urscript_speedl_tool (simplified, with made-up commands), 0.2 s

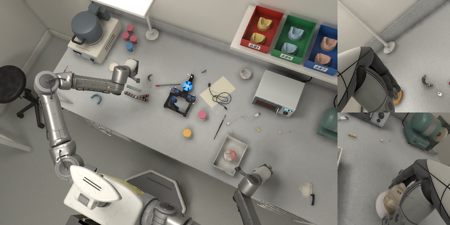R 291 1539 147, 0 100 0, 85 1 53, 51, tips 13 16 134, 26 82 136, 7 84 135, -11 78 131. L -362 1434 712, -9 100 2, -26 0 -97, 0, tips 22 -48 87, 19 -52 134, 6 -47 80, -11 -43 71. Base. Camera 1599, -11 95 31, 99 12 0

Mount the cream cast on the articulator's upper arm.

right: speedl(in_tool([0.079, -0.003, -0.168, -0.05, -0.05, -0.50]), a=5)
right: rq_move(165)
right: set_thumb([0.000, -0.005, 0.000])
right: set_index([0.000, 0.000, 0.000])
right: set_middle([0.000, 0.000, 0.000])
right: set_ring([0.000, 0.000, 0.000])
left: speedl(in_tool([0.000, 0.000, 0.000, 0.00, 0.00, 0.00]), a=5)
left: rq_move(255)
left: set_thumb([0.000, 0.000, 0.000])
left: set_index([0.000, 0.000, 0.000])
left: set_middle([0.000, 0.000, 0.000])
left: set_ring([0.000, 0.000, 0.000])
set_base([0.000, 0.000, 0.00])
